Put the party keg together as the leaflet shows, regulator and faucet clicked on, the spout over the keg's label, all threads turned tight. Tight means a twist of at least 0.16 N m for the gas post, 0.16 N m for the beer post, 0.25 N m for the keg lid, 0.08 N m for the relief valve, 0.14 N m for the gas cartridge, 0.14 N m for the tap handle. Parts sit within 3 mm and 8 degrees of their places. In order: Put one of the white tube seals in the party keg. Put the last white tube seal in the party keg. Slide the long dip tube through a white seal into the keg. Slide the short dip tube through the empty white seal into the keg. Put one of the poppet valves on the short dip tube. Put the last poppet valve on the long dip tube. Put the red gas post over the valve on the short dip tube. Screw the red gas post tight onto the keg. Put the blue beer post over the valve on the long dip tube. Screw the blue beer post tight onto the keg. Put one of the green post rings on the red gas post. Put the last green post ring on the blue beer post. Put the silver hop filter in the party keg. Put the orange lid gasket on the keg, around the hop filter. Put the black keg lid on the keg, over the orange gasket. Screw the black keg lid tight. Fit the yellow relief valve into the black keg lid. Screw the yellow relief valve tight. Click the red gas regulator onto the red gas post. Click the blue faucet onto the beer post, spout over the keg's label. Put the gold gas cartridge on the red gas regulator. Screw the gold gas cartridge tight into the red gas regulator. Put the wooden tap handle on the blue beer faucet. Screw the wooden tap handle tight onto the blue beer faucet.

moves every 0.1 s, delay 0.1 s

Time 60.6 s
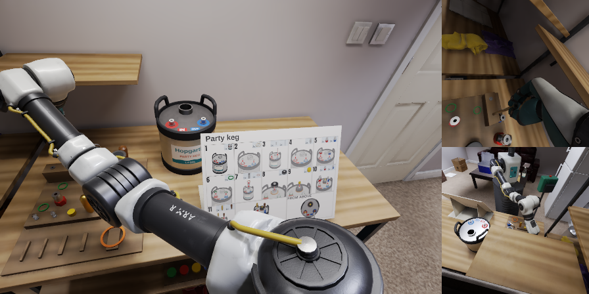C540 R387602374500600501413500550000t515537624i524552626m506552625r490540563l479539557e462580310 E444538

Rt500503499l500501499
R501492498
R501481498
R500470499
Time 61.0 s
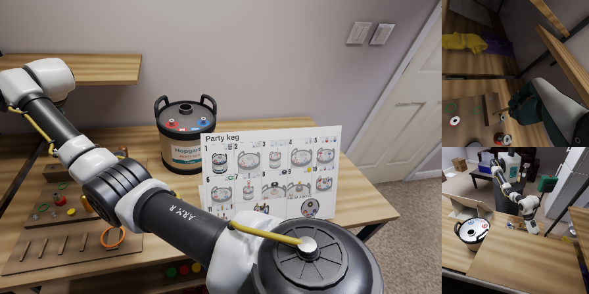C540 R387602374500600500413500550000t515537624i524552626m506551625r490541561l479540555e461580310 E444538

R500464499
R503464499
R507462500500501500500
R518463504500503500500
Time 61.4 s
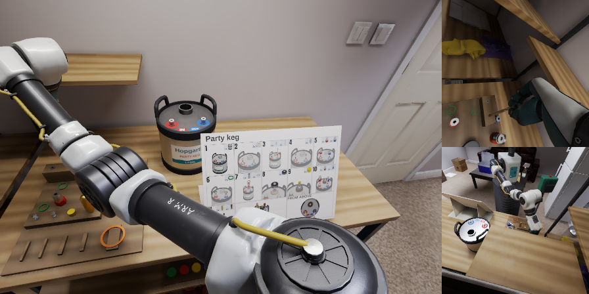C540 R387590374500600501413500550000t515537624i523552626m506551625r490541561l479540555e460573311 E444538

R532464510500504500500
R544468515500505500500
R549470518500505500500
R548470518500506500500
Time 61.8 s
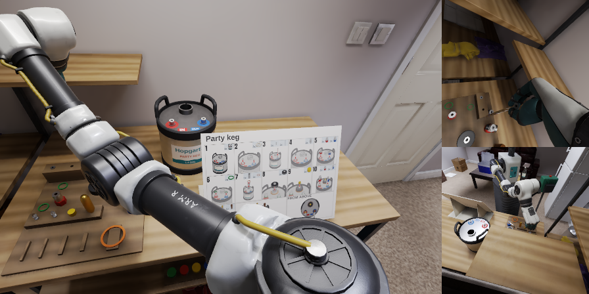C540 R399576379499600501416499555000t515537624i523552625m506551625r490541561l479540555e464572318 E444538

R545469518500506499500
R538471516500505499500
R530474513500504500500
R519483508500503500500
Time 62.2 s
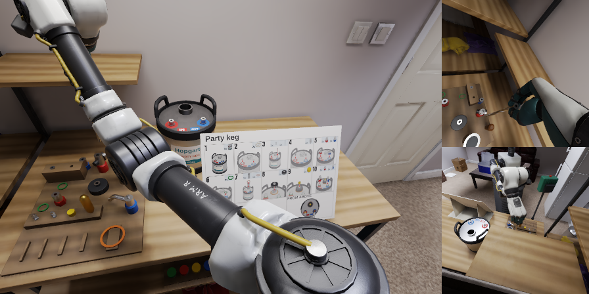C540 R414567386500600501420499560000t515537624i523552625m506551625r490541561l479540555e469570323 E444538

R509490503
Rt500504499i500498499r500500499
hold
hold
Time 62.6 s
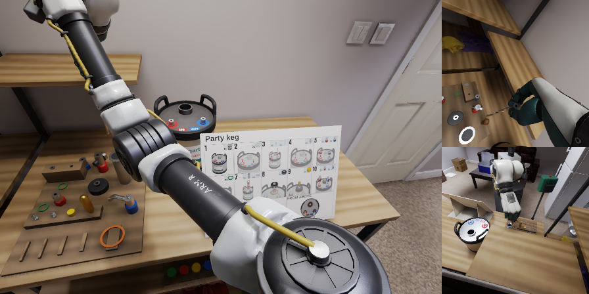C540 R419563388500600501422499562000t515537624i524552625m506551625r490541561l479540555e470568326 E444538

B497503498
B487510492
B475520485
B467527481
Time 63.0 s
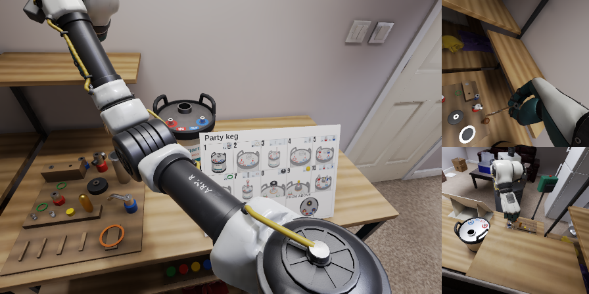C541 R419564387500600500422500563000t515538624i524552625m506551625r490541560l479540555e473568321 E444538

B466529480
B471524483
B484514490
hold
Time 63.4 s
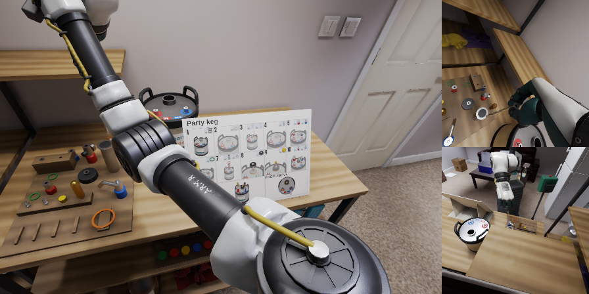C540 R419561388500600502422499562000t515538624i524552625m506551625r490541560l479540555e469568327 E444538

hold
hold
hold
hold
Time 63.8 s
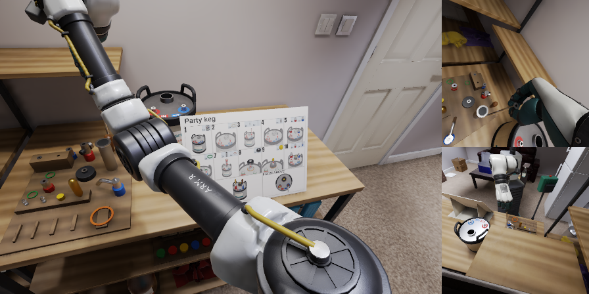C541 R419564389500600500422500563000t515538624i524552625m506551625r490541560l479540555e471568324 E444538

hold
hold
hold
hold
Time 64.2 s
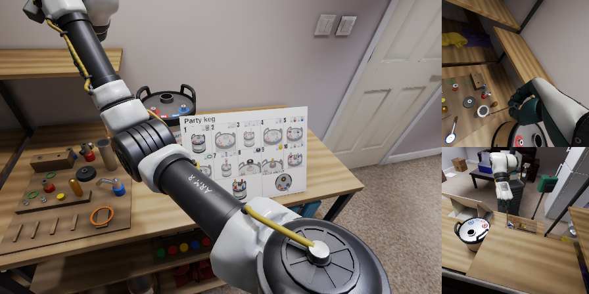C540 R419562388500600501422499562000t515538624i524552625m506551625r490541560l479540555e470568326 E444538

hold
R503497498
R512493503500502500500
R523489509500504500500
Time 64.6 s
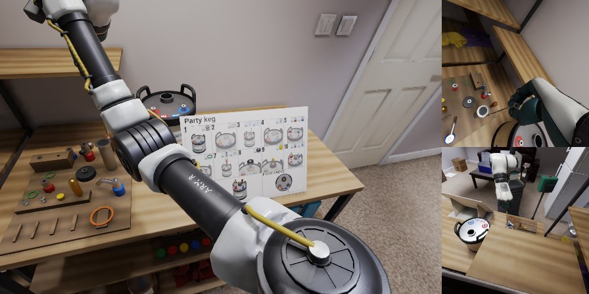C540 R419563388500600501422500562000t515538624i524552625m506551625r490541560l479540555e471568326 E444538

R536483517500506500500
R544480521500508500500
R548478523501509500500
R548478523501510500500
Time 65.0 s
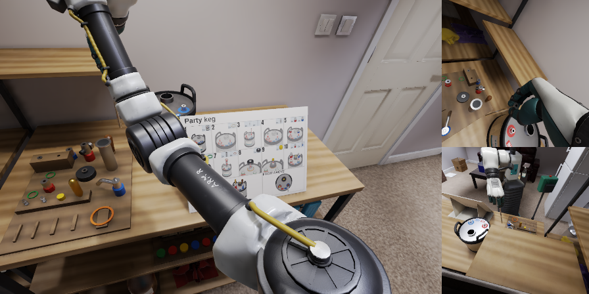C540 R431558394500600501427500568000t515538624i524552625m506551625r490541560l479540555e476566331 E444538

R548479524500511500500
R548479525500513500500
R548480525500514500500
R548481526501515500500
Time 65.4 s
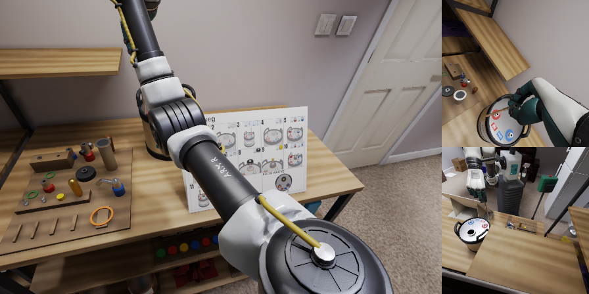C540 R449551404500600501437499578000t515538624i524552625m506551625r490541560l479540555e485561337 E444538

R547484526500515500500
R544488524500515499500
R536496519500512499500
R526503514501507500500
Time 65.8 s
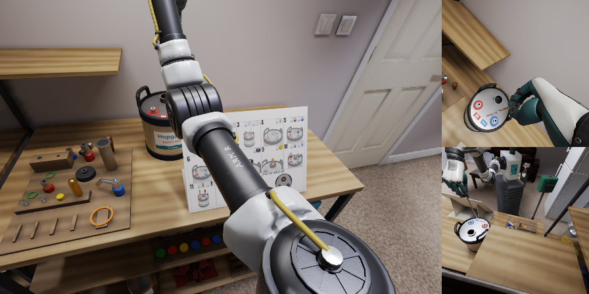C540 R466545415500600500454500589000t515538624i524552625m506551625r490541560l479540555e492554341 E444538

R514510507501503500500
R506513502
R501509498
hold
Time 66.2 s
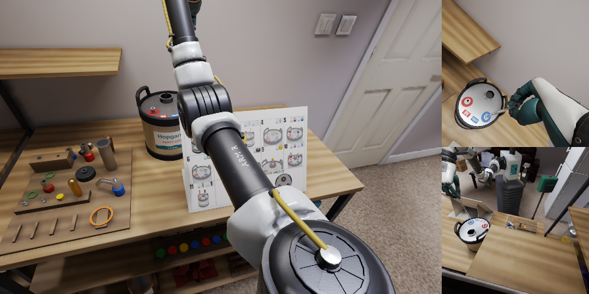C541 R473548419500600501460499592000t515538624i524552625m506551625r490541560l479540555e496556343 E444538

hold
R500498498
hold
hold
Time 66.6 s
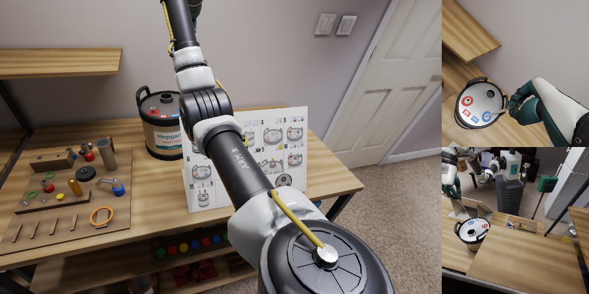C540 R473550419500600501460499592000t515538624i524552625m506551625r490541560l479540555e497558343 E444538

hold
hold
hold
hold
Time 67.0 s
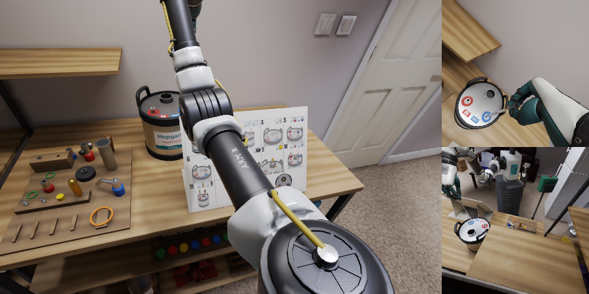C541 R473550419500600501460499592000t515538624i524552625m506551625r490541560l479540555e497558343 E444538

hold
R500501498501500499500
R500503498503500498500
R499505498504500497500
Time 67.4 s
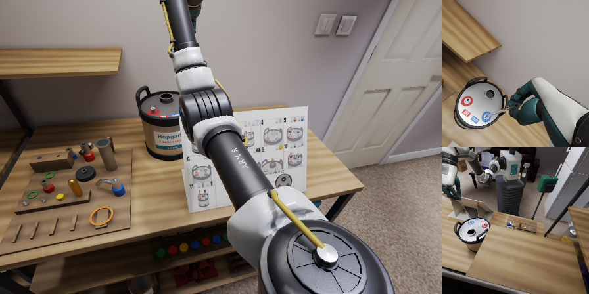C540 R473550419501600502460499592000t515538624i524552625m506551625r490541560l479540555e496558343 E444538

R499503498
R499502498502500499500
hold
hold
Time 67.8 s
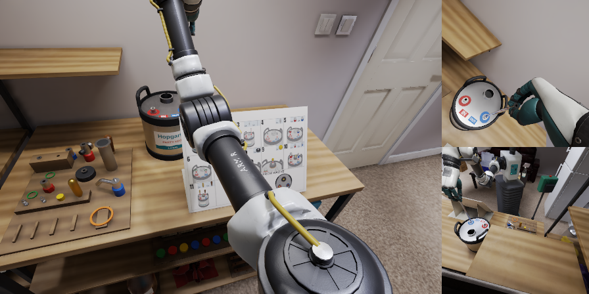C541 R473552419503600506460496592000t515538624i524552625m506551625r490541560l479540555e497562343 E444538

hold
hold
hold
hold
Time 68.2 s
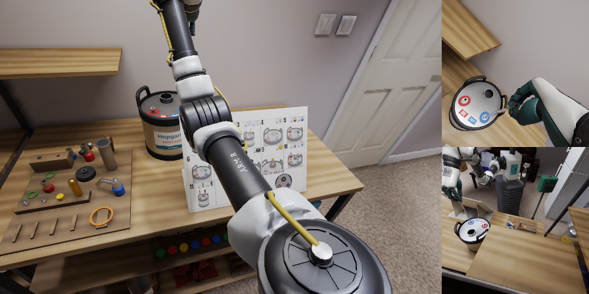C540 R473552419503600506460496592000t515538624i524552625m506551625r490541560l479540555e497562343 E444538

hold
hold
R501498499
R502498499
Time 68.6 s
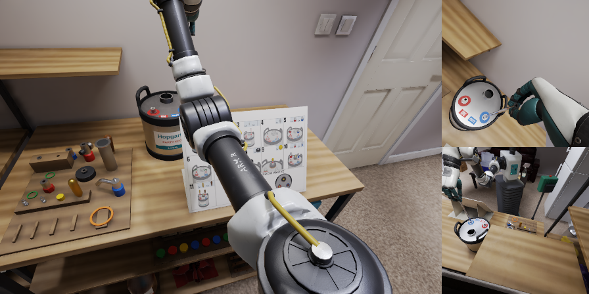C540 R473552419503600506460496592000t515538624i524552625m506551625r490541560l479540555e497562343 E444538

R502498499
hold
R500499498
R500500498
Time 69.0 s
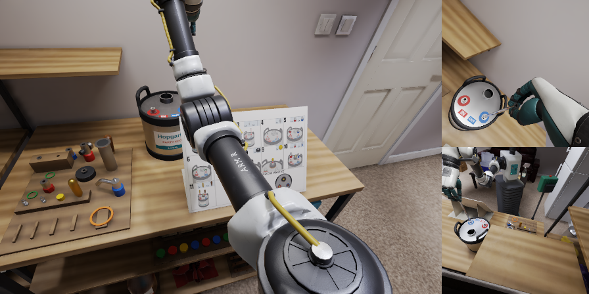C541 R473552420503600506460496592000t515538624i524552625m506551625r490541560l479540555e497562343 E444538

R500501498
R501501498
R501501498
R501501498
